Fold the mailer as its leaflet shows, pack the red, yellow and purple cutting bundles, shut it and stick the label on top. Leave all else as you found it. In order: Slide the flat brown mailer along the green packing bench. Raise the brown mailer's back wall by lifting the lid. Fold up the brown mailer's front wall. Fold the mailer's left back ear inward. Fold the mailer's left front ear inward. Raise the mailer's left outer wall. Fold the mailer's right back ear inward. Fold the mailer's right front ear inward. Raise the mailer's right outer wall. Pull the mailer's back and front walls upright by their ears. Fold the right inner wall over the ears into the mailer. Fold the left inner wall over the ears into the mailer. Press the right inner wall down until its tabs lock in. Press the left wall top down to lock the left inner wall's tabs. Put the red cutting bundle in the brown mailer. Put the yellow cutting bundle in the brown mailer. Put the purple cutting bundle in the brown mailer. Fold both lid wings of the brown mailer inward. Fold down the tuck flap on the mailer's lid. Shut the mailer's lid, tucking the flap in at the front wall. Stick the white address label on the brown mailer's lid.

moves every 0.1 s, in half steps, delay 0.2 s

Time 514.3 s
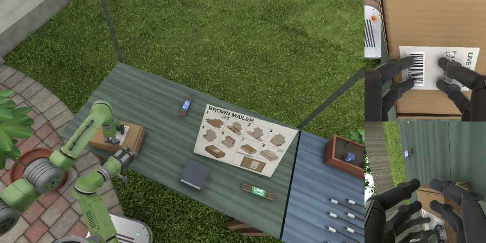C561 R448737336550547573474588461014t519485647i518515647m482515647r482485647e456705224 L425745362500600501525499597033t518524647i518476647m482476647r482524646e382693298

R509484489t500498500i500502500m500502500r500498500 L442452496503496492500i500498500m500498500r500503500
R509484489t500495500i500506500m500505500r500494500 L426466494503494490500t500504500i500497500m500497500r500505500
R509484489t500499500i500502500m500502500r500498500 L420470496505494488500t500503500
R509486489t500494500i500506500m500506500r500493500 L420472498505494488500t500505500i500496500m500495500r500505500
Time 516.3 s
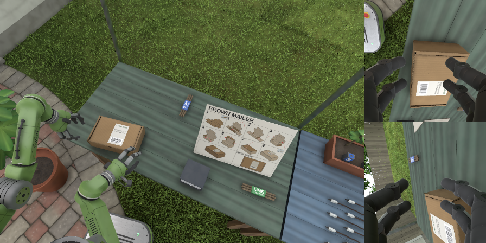C561 R455729330550547573474588461045t519469647i518530647m482531647r482470647e459701216 L384724361521597513513484598055t518536647i518464647m482464647r482536646e359693283

hold
hold
hold
hold
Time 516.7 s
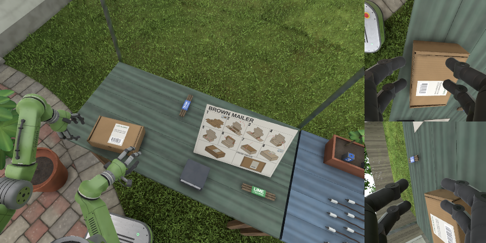C561 R455729330550547573474588461045t519469647i518530647m482531647r482470647e459701216 L384724361521597513513484598055t518536647i518464647m482464647r482536646e359693283

hold
hold
hold
hold
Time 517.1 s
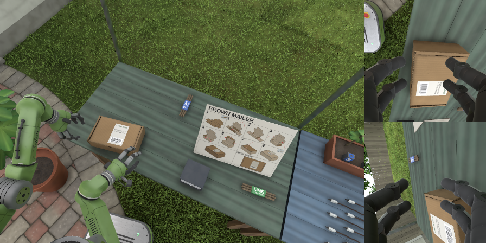C561 R455729330550547573474588461045t519469647i518530647m482531647r482470647e459701216 L384724361521597513513484598055t518536647i518464647m482464647r482536646e359693283

done
